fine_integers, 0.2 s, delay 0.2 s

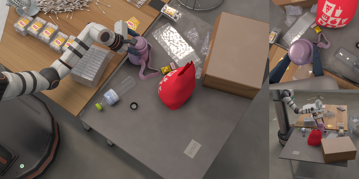R 570 -408 91, 39 -54 -75, -81 -59 0, 76. Camera -73 -859 1602, 31 22 -93, 58 -81 0
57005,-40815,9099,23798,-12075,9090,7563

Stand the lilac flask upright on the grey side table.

56802,-39454,8064,21808,-14693,7573,6574
